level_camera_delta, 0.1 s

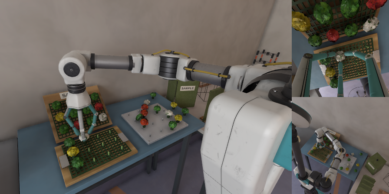R -228 467 523, 0 100 0, 98 0 -18, 37, tips 0 -25 197, 21 11 198, -21 13 198. Base. Camera 1345, 3 47 88, 100 -6 0

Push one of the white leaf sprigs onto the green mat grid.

R500483500500500500499t500501499i499500500m500500500 B500500500
